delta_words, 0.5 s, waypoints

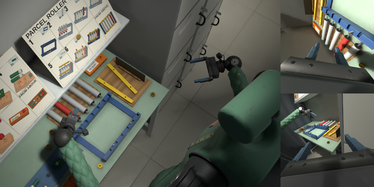R 369 1544 861, -97 19 -14, -14 2 99, 110. L -250 1582 618, 10 59 80, -38 77 -52, 50. Base. Camera 1742, 5 90 42, 100 -5 0

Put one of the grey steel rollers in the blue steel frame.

R right 0 tipaway 0 L left 35 down 41 near 16 tipnear 27 ccw 7 tipleft 38
